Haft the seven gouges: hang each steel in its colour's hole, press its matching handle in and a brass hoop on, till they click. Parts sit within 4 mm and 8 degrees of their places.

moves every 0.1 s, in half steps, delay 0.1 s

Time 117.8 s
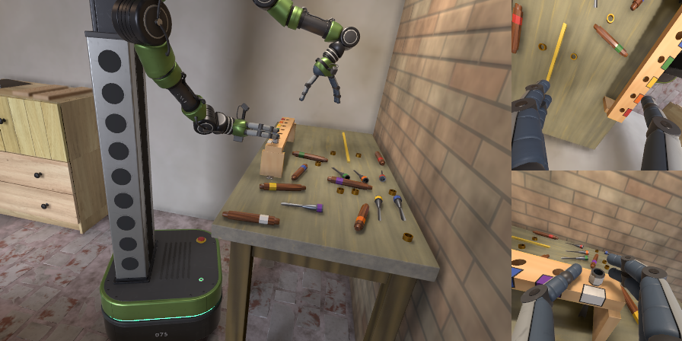C523 R519570498598505479482463409038t500468646i512523646m488524647e431494448 L566548559499600500402499483126t500575645i512426647m488426647e503461572

R521478466532520521500t500505500 L434564584495478510500
R523486461535524523500t500505499i500502500 L426570591495476510500
R523490459536524522500m500501500 L420570593493474511500
R525494459536526522500t500502500 L419568593493474511500
R524498457536526522500 L413566591494474513500
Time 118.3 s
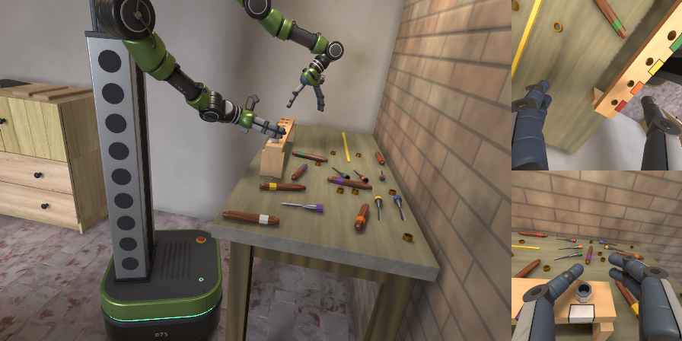C523 R524566491592523469474478406035t500472645i512525646m488525647e422492447 L554561575493600495405492469126t500575645i512426647m488426647e496470581

R525500454536526522500 L408566586495474512500
R527504452535526523500 L402566580495472512500
R526506450535528523500 L395566571495472512500
R526510450535528523500 L390564562494472513500
R527510454536526520500 L389562552493474511500
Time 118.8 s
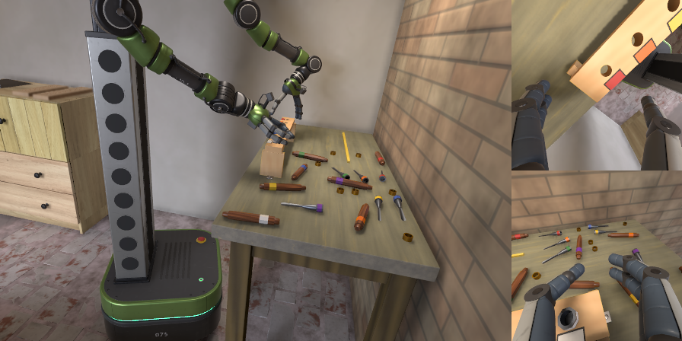C523 R529567482580546462459496409035t500473646i512525646m488525647e414491454 L536574591486598489414483452126t500575645i512426647m488426647e485479591

R527512454533526519500 L392558543493476511500
R525514454531526519500 L394554536493476511500
R524516450529526520500e515510548 L388554531493474511500e435532519
R523516447532526521500 L381554530495472510500
R520518443533528523500 L372558526495470510500
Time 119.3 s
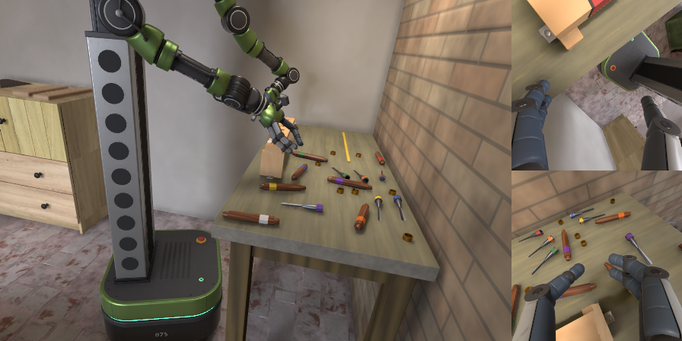C523 R534570473567563461445508417035t500473646i512525646m488525647e415491464 L516585600482597482424474440126t500575645i512426647m488426647e475483598

R516512438535530523500 L371552522495468510500
R512510439535530523500 L368550519495464510500
R507510437535530523500 L368550513495464510500
R500506435533528523500 L366548509497462511500
R491502433532530521500 L367544503499460511500
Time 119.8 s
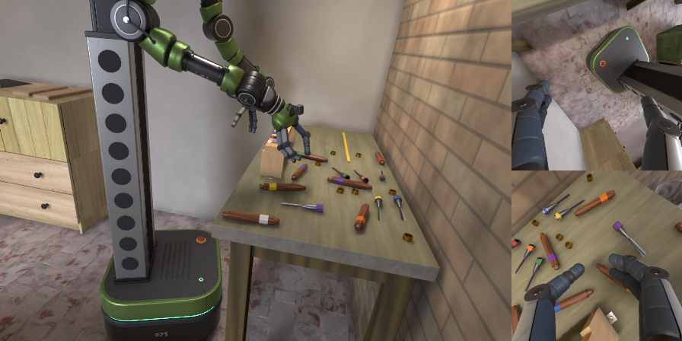C523 R537574462547582468427516434035t500473646i512525646m488525647e420495472 L489597605480594472443466425126t500575645i512426647m488426647e456492598

R479496435532530521500 L364542495499458511500
R470492434531532519500 L364540487501456510500
R460488435531532519500 L364536481502454512500
R455484437531534519500 L369532477504454511500
R451480438532534521500 L378528474504456511500
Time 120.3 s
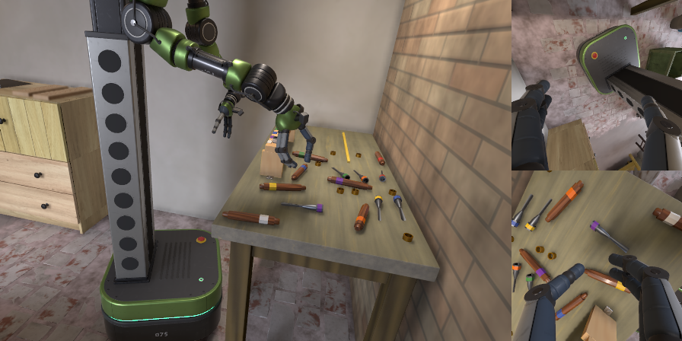C523 R534573449529594480413517455035t500473646i512525646m488525647e425496478 L462606604483592466470462413126t500575645i512426647m488426647e440497594

R450478441532534521500 L393524473506460511500
R448476441530532522500 L417516476505468509500
R449476445527530519500 L441510481504478507500
R454480456522524516500
R464484467516518512500
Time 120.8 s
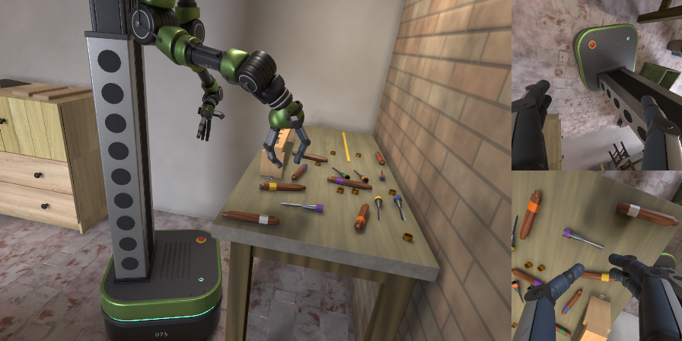C523 R523569438513599497403512479035t500473646i512525646m488525647e429496482 L442610599486592464496463407126t500575645i512426647m488426647e431498585

L495500497501498502500
R489494491 L497500499
hold
R497498499501500502500
hold
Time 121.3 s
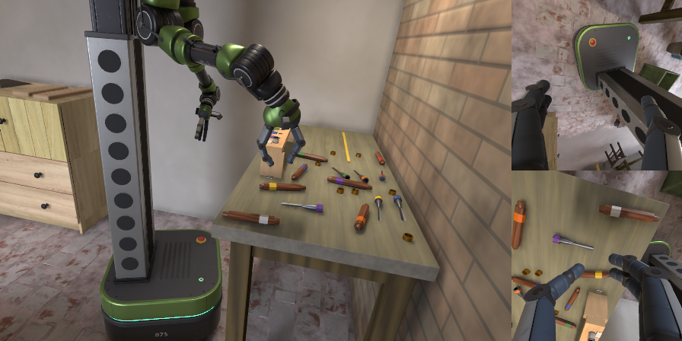C523 R519567434508600503401508487035t500473646i512525646m488525647e431497483 L441610598486592464499464407126t500575645i512426647m488426647e430498584

hold
hold
B503501504
B510502516
B520504532
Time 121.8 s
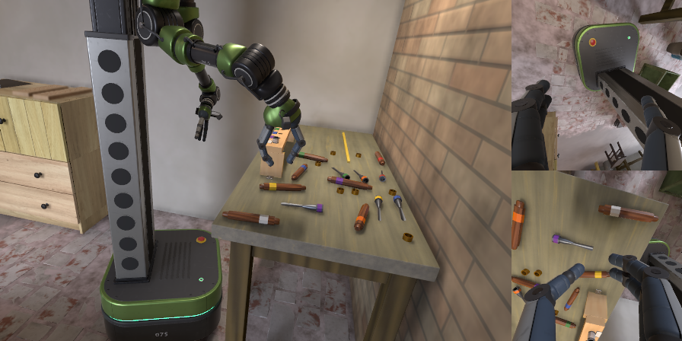C523 R519567434507600503401507487035t500473646i512525646m488525647e432497483 L440610598486592464499464407126t500575645i512426647m488426647e430498584

B530506547
B538509559
B544511567
B546512572
B546512572
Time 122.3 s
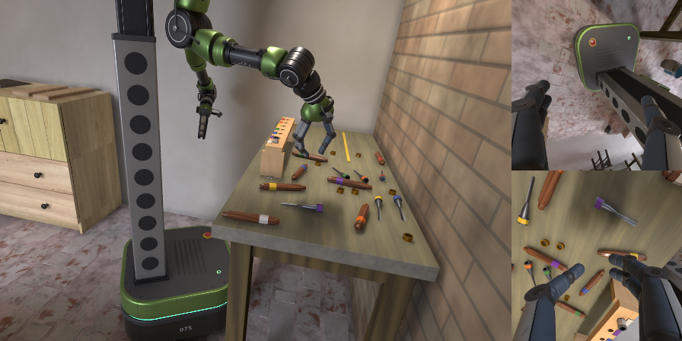C523 R548568460506600505405507469035t500473646i512525646m488525647e454497493 L442610608493592462515464408126t500575645i512426647m488426647e434498592

B543511569
B539510562
B532508552
B524505539
B514503523
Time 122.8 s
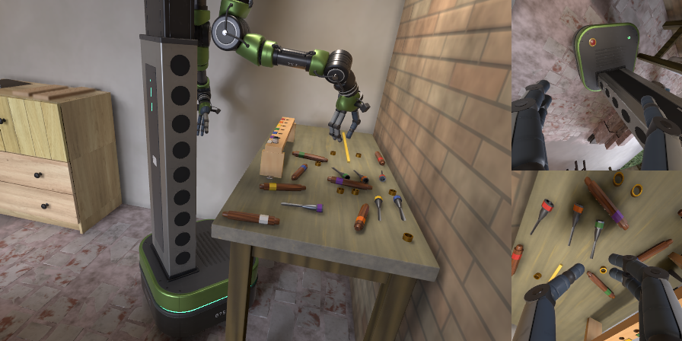C523 R580567503505600505415507448035t500473646i512525646m488525647e480497512 L441611622502592461537463414126t500575645i512426647m488426647e437498604

hold
hold
hold
hold
hold
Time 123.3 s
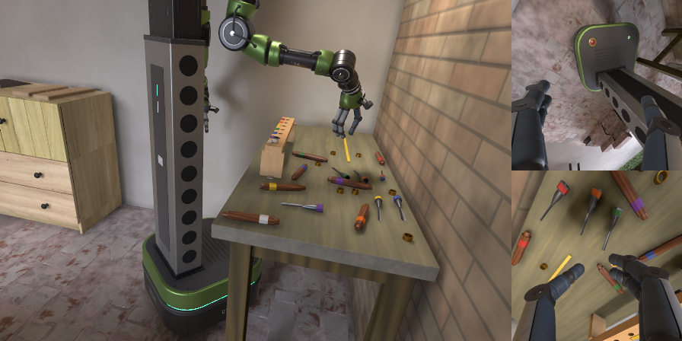C523 R583567511505600506417507445035t500473646i512525646m488525647e483497516 L440610624503592462540464416126t500575645i512426647m488426647e437498606

hold
hold
hold
hold
hold
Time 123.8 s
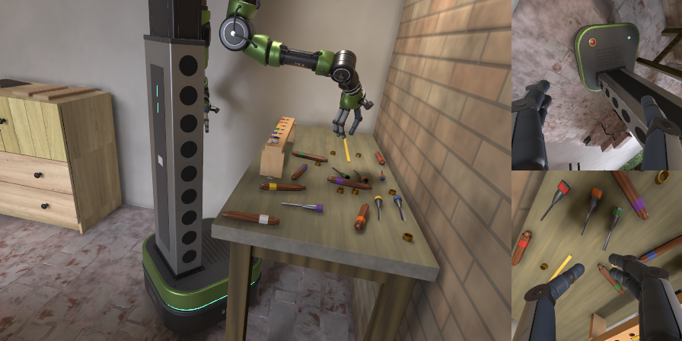C523 R584567511504600506417507444035t500473646i512525646m488525647e484497516 L440610624503592462540464416126t500575645i512426647m488426647e437498606

R497502499 L499502498
R500514500e500514500 L500514500e500514500
R500532500e500532500 L500532500e500532500
R500548500e500548500 L500548500e501548502
R499556498e500554500 L498556501e501554502
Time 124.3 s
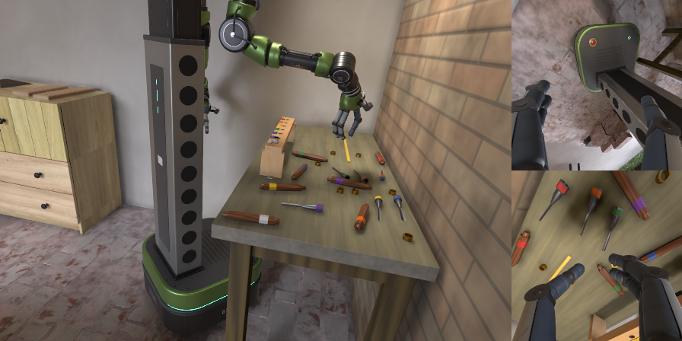C523 R583569511505600506417507444035t500473646i512525646m488525647e484498516 L440612624503592462540464416126t500575645i512426647m488426647e437500607

R499552498e500556500 L498552501e501556496
R499538498e500542500 L498538501e500544494
hold
L499508498
hold
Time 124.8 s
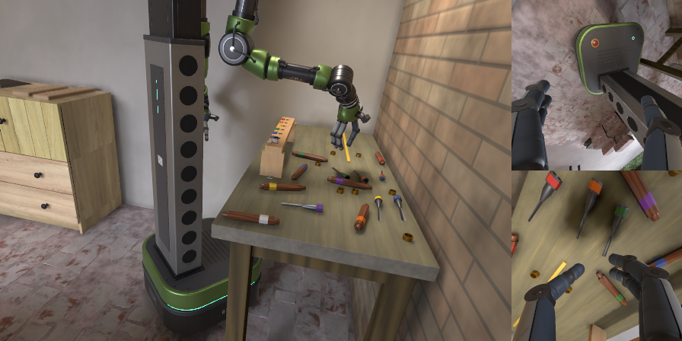C523 R583578511505600506417507445035t500473646i512525646m488525647e484508516 L440621624503592462540464416126t500575645i512426647m488426647e437509606

hold
hold
R505502490
R514506477
R527514454501506502500
R540522435501512504500
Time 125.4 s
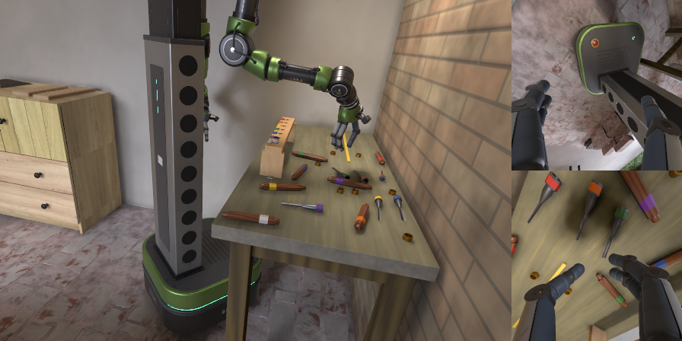C523 R584579510505600506417507444035t500473646i512525646m488525647e485508516 L440622624503592462540464416126t500575645i512426647m488426647e437510606

R553528416502520506500
R560536405502526508500
R560540405502526508500
R552544414502524508500
R539540437502518506500
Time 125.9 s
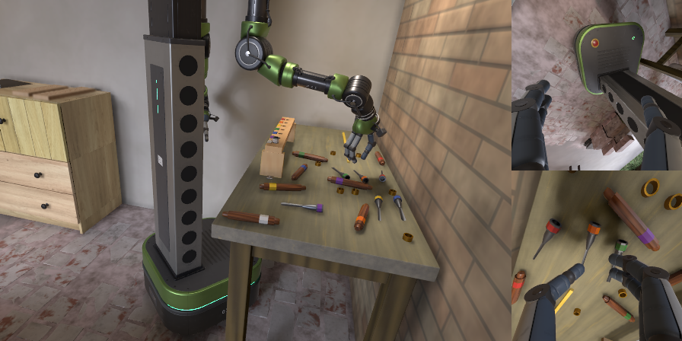C523 R593584496502600507411505454035t500473646i512525646m488525647e499510513 L440622624503592462540464416126t500575645i512426647m488426647e437510606

R523536459
R510524480
R503512491
hold
hold
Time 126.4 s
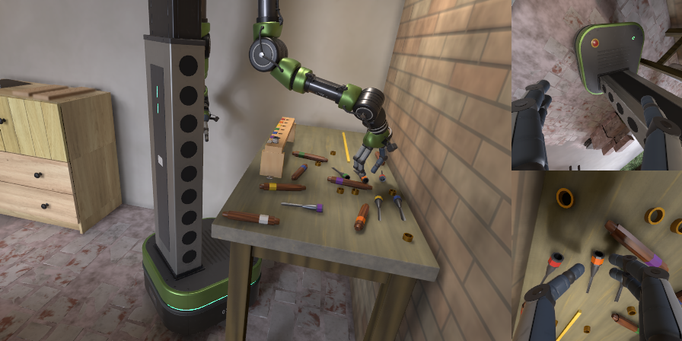C523 R599592486499600508407502463035t500473646i512525646m488525647e509509509 L440622624503592462540464416126t500575645i512426647m488426647e437510606

hold
hold
hold
R500500500
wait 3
R498508501
R498518501
R498532501
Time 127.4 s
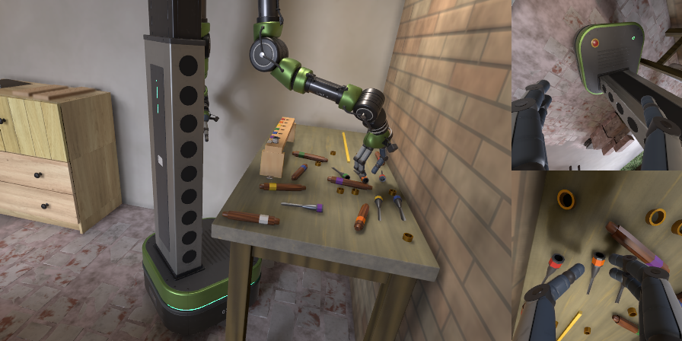C523 R600592486499600508407502463035t500473646i512525646m488525647e509509508 L440622624503592462540464416126t500575645i512426647m488426647e437510606

R498538501
R498538501
R498530501
hold
hold
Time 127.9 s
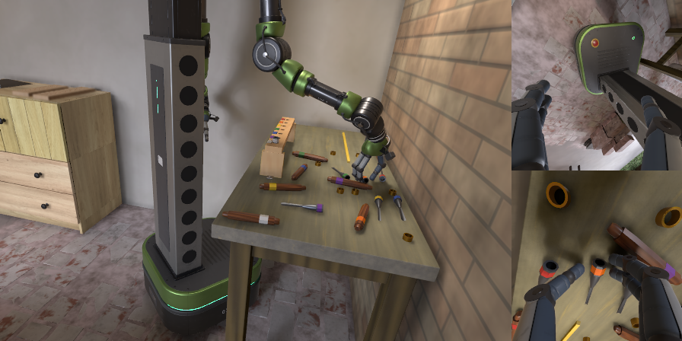C523 R600598486499600508407502463035t500473646i512525646m488525647e512509507 L440622624503592462540464416126t500575645i512426647m488426647e437510606

hold
Rt500505500i500497501m500496500
Rt500513500i500489501m500488500
Rt500513500m500488500
R498504501t500506500i500488500m500489500
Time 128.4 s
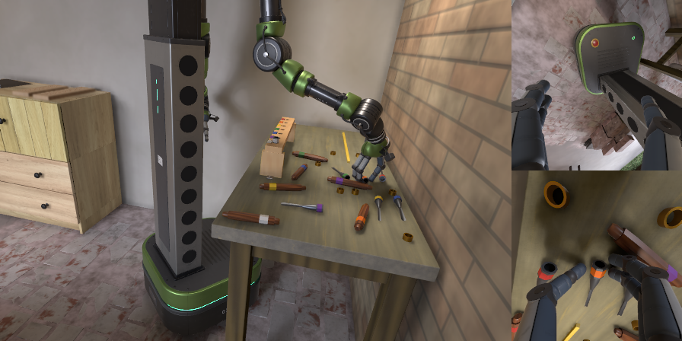C523 R600599486499600508407502463027t500478646i512524647m488522647e512509507 L440622624503592462540464416126t500575645i512426647m488426647e437510606

Ri500494500m500499500
Ri500494500
Rt500507498i500498499m500494498
Rt500514495i500494498m500488496
Rt500519491i500490495m500483493
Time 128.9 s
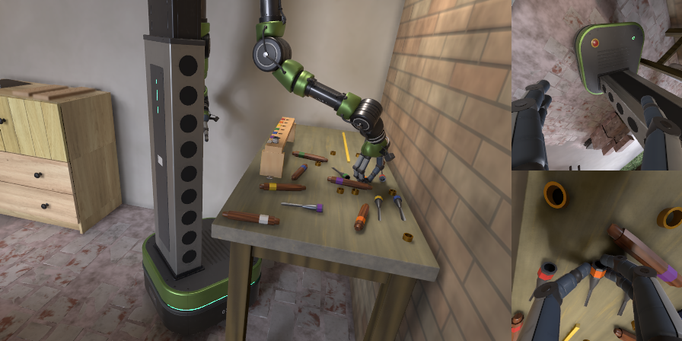C523 R600599486499600508407502463014t500484646i512513647m488517647e512509507 L440622624503592462540464416126t500575645i512426647m488426647e437510606

Rt500518491m500481493
Ri500491496m500480492
Rt500515493i500493497m500481493
Ri500494498
hold
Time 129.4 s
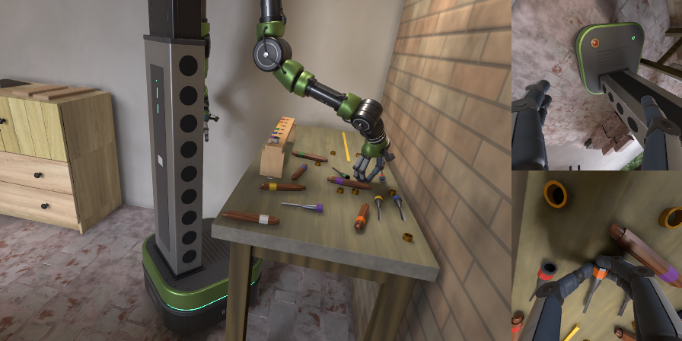C523 R600599486499600508407502463007t500488644i512508644m488517647e512509507 L440622624503592462540464416126t500575645i512426647m488426647e437510606

hold
R497486499
R498472501499500498500
R507452515497496490500t500512495i500496498m500480492
R515444533492490482500t500509497i500498499m500482493
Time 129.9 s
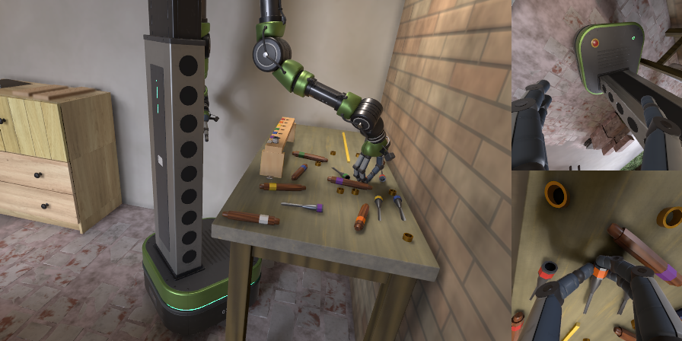C523 R600599486499600508407502463007t500488644i512508644m488518648e511509508 L440622624503592462540464416126t500575645i512426647m488426647e437510606

R520450557489486472500t500510496m500481493
R522462575485482465500t500512495i500496498m500480492
R522470588483480459500t500514494i500495498m500479491
R519474593480480458500t500515493m500478490
R513474594480482456500m500478491
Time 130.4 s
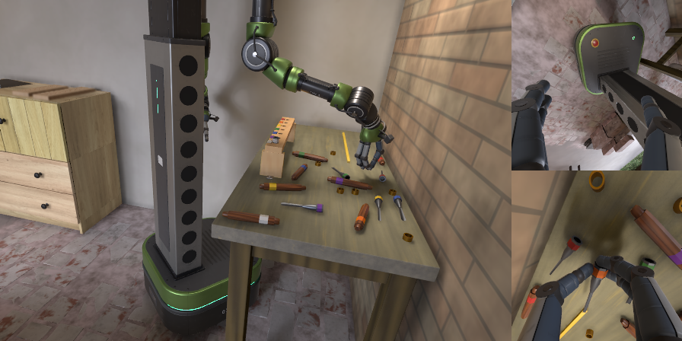C523 R604590497517599501413515454008t500488645i512508644m488518648e501510512 L440622624503592462540464416126t500575645i512426647m488426647e437510606

R505474595480482456500
R497472595478482457500
R491470595476482459500
R480468595475482460500
R471466593473482460500
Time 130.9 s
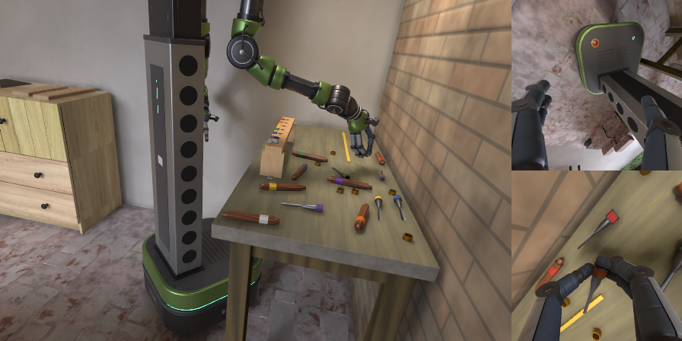C523 R606584516545589490427531440007t500488644i512508644m488517648e488509512 L440622624503592462540464416126t500575645i512426647m488426647e437510606

R458464591471482463500
R446462589469482464500
R435460586468482466500
R427456582466482467500
R419450576465482469500
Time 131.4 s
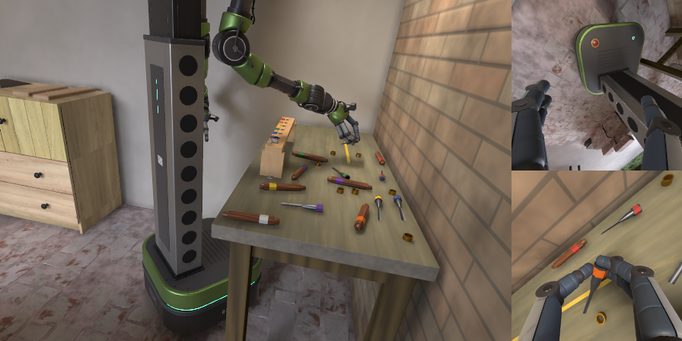C523 R599577533568571481443533425007t500488644i512508644m488517648e478506503 L440622624503592462540464416126t500575645i512426647m488426647e437510606

R413448570461482470500
R409444565460480473500t500514494m500477490
R407440565460480473500
R404436562460480475500
R402432563460480475500
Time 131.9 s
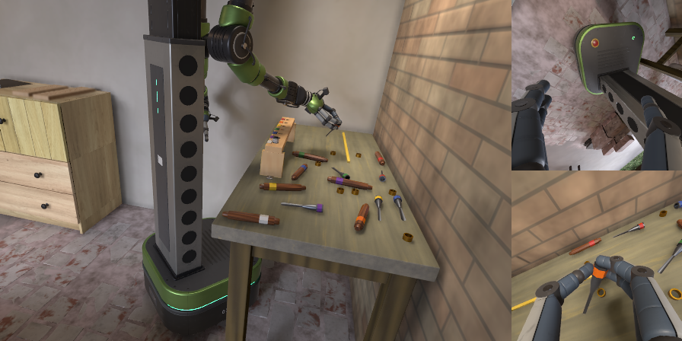C523 R582566548583549475460522411007t500488644i512508644m488517648e481504486 L440622624503592462540464416126t500575645i512426647m488426647e437510606

R399428559461482477500
R396426561459482477500
R392432556458484480500
R390444550457484482500
R390458544453486485500
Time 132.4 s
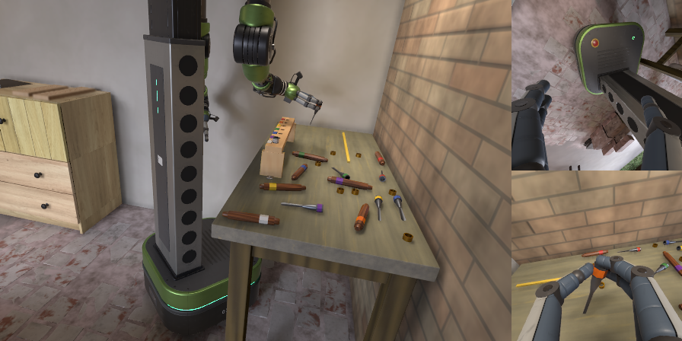C523 R563552560593528476474502403007t500488644i512508644m488517648e498503477 L440622624503592462540464416126t500575645i512426647m488426647e437510606

R392470537452488488500
R396482529453490490500
R404492522455490491500
R425502516464492493500
R446510509475494493500
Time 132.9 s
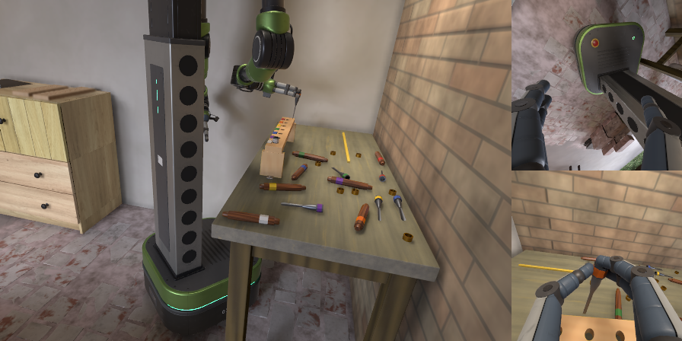C523 R544546566597513478481476405007t500488644i512508644m488517648e511506485 L440622624503592462540464416126t500575645i512426647m488426647e437510606

R470510503
Rt500511496i500497498m500478490
Rt500508498i500499500m500480492
hold
Rt500510497m500481492
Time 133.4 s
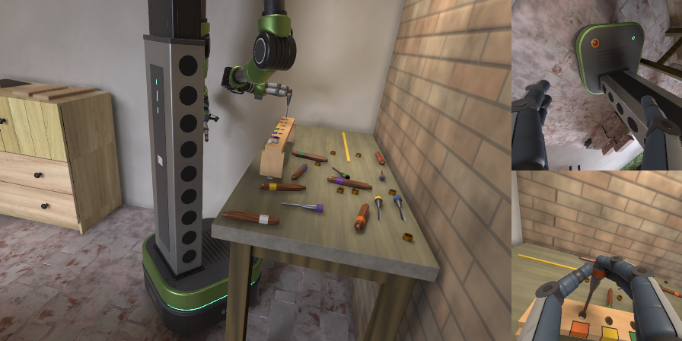C523 R535547568598507480483463409008t500487645i512507644m488517647e512507490 L440622624503592462540464416126t500575645i512426647m488426647e437510606

Rt500511496m500482493
R498504501
R496508501499500498500i500501500m500483493
R496516499
R497520499
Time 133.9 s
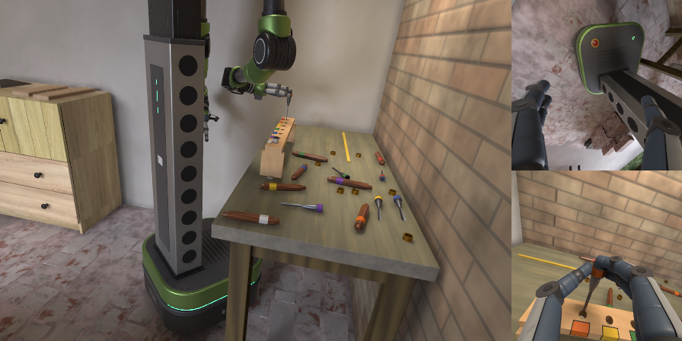C523 R535548568598507479483463409008t500486646i512507644m488516647e512507491 L440622624503592462540464416126t500575645i512426647m488426647e437510606

R499528498
R499536498
R499552498
R499568498t500512495i500499499m500482492
R500582500
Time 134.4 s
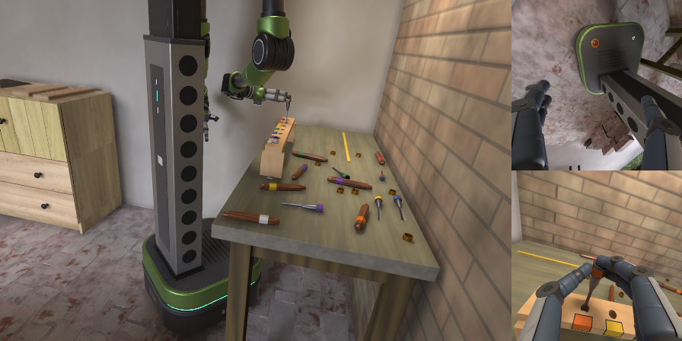C523 R534554568598506479483463409009t500486646i512508644m488516647e511507493 L440622624503592462540464416126t500575645i512426647m488426647e437510606

R499590498t500514494i500498499m500481491
R498584501t500515493i500497499m500480491
R499568498t500516493i500496499m500479491
R499546498t500508497i500498499m500489496
R499522498t500499500i500501500m500499500
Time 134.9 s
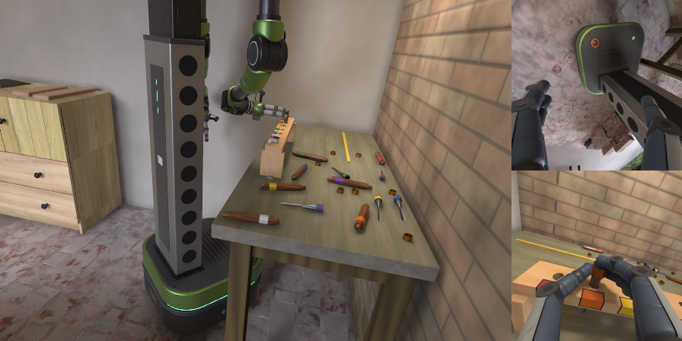C523 R534570568598505479483463409008t500487645i512507644m488516647e507509501 L440622624503592462540464416126t500575645i512426647m488426647e437510606

Rt500498500i500502500m500501500
Rt500496500i500503500m500502499
Rt500495500i500504500m500502499
Rt500489500i500509501m500506499
Rt500486501i500511502m500507500
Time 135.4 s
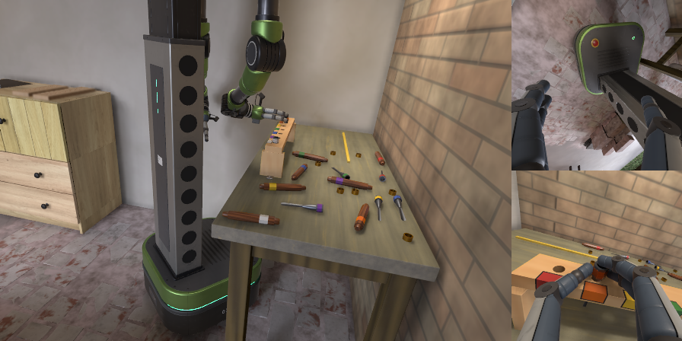C523 R534572568598506479483464408012t500486645i512510644m488520647e506509502 L440622624503592462540464416126t500575645i512426647m488426647e437510606

Rt500485501i500510502m500504500
Rt500486502m500500499
R503502501t500487502i500504501m500498500
R503490501t500488501
R506478500500502500500t500488501
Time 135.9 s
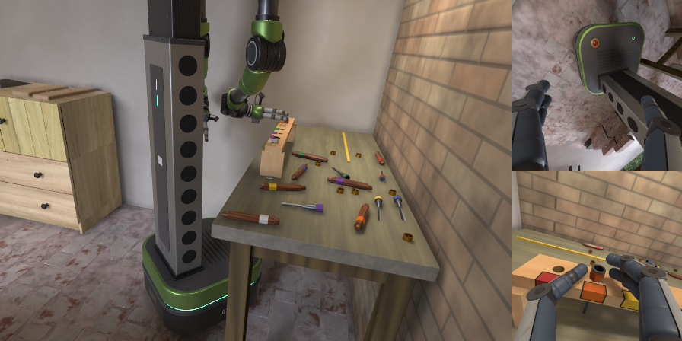C523 R534572568598506480483464408029t500477645i512522646m488525646e507509502 L440622623503592462540464416126t500575645i512426647m488426647e437510606

R525470492509506503500
R545468482523510507500t500498500i500503500m500502500
R562472470535512510500t500505500
R570480463541512510500t500507500i500502500
R575484459544514511500
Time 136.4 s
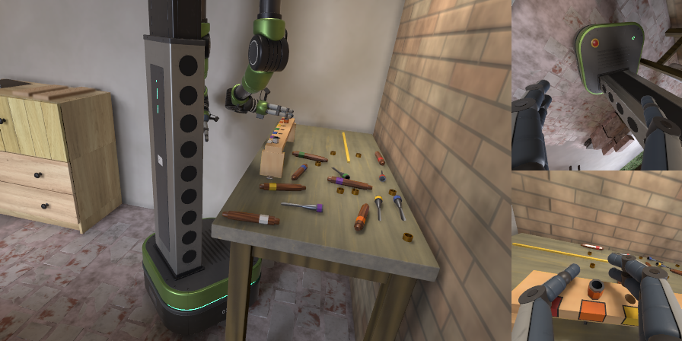C523 R540568566596512476481472406040t500468646i512525647m488525647e508508495 L440622624503592462540463416126t500575645i512426647m488426647e437510606

R576488457545514511500
R576492455545516511500
R575498453545516511500
R576506448544518511500
R577514444544518511500
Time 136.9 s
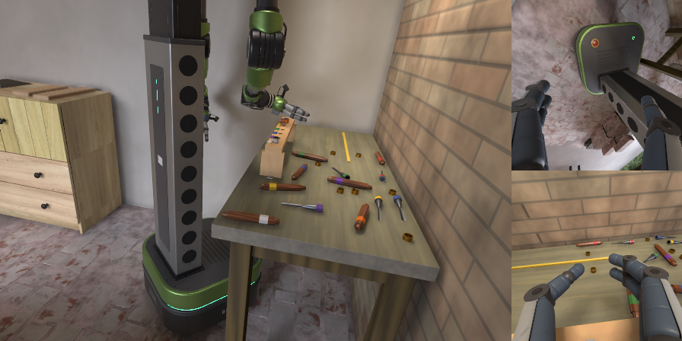C523 R555566558592528472471500404035t500473646i512525647m488526647e504505483 L440622624503592462540464416126t500575645i512426647m488426647e437510606

R578522442542520512500
R577528440542520512500
R577534440542522514500
R577538438542522514500
R578544435540524514500
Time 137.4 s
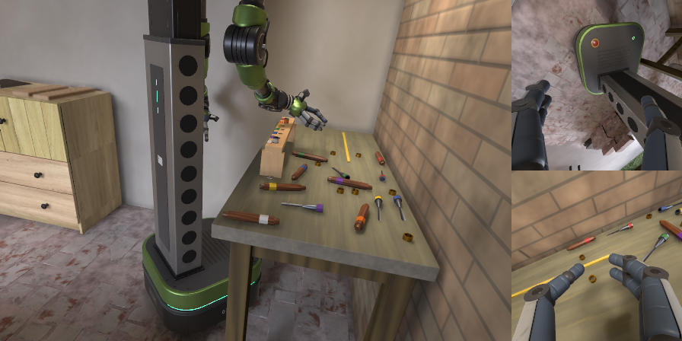C523 R571570547585544471457524413035t500473646i512525647m488526647e489503480 L440622624503592462540464416126t500575645i512426647m488426647e437510606

R578546435539524517500
R577546433538524519500
R575544432538524519500
R572540429538526521500
R569536427538526521500
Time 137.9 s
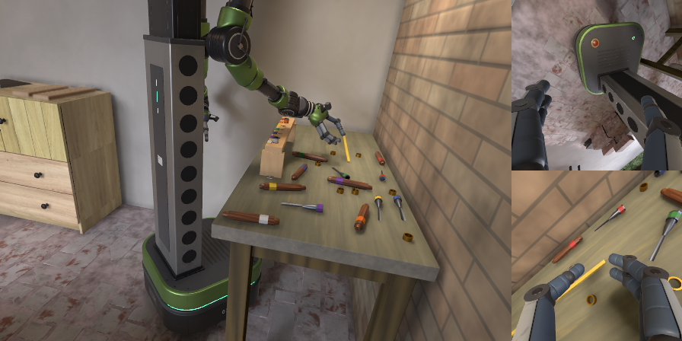C523 R586580534574562472441539430035t500473646i512525647m488526647e478505493 L440622624503592462540464416126t500575645i512426647m488426647e437510606

R567528426537526524500
R562526424535526524500
R557522421533526525500
R552518420533526525500
R548514422533526525500
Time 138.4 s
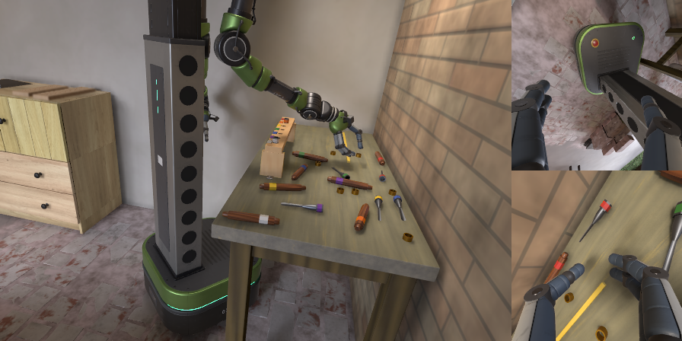C523 R598586522559577478425543450035t500473646i512525647m488526647e481507507 L440622624503592462540464416126t500575645i512426647m488426647e437510606

R547510424534526527500
R544506427532526528500
R543502430531526530500
R539498431529528531500
R538494433527528531500
